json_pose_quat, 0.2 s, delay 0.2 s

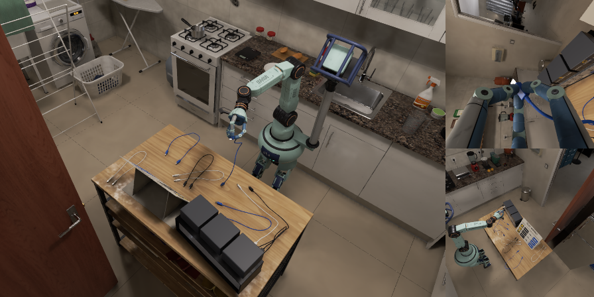R 589 15 539, 88 41 -25, -34 17 -92, 8, tips 0 -9 144, 13 5 144, -12 5 145. Base. Camera 1499 601 1574, -57 -40 -72, -62 78 6
{"arm": {"position": [0.589, 0.015, 0.539], "rotation": [0.561, -0.595, 0.520, -0.246], "gripper": 0.008, "thumb": [0.000, -0.009, 0.144], "index": [0.013, 0.005, 0.144], "middle": [-0.012, 0.005, 0.145]}, "base": [0.000, 0.000, 0.000]}

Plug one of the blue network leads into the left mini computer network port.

{"arm": {"position": [0.587, 0.077, 0.478], "rotation": [0.552, -0.586, 0.543, -0.240], "gripper": 0.000, "thumb": [0.000, -0.007, 0.143], "index": [-0.008, 0.000, 0.132], "middle": [0.009, 0.002, 0.134]}}
